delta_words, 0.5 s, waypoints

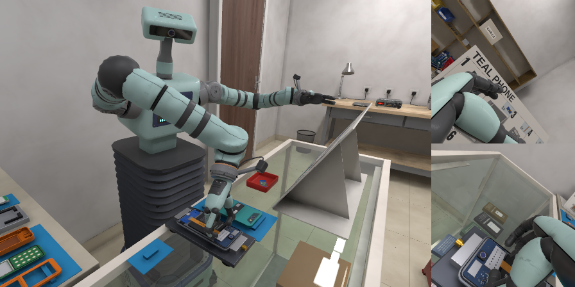R 23 355 412, 16 98 -14, -58 -2 -81, 24, tips 13 14 91, 13 65 91, 5 37 62. L 362 116 826, -35 -17 -92, -91 -16 38, 81, tips 13 10 103, 18 -89 104, 3 -89 105. Base. Camera 393, 1 34 94, 100 -2 0

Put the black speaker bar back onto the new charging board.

R right 10 up 8 away 28 ccw 22 tipleft 3 close 4t500502500i500496500m500499500 L right 0 B500500500
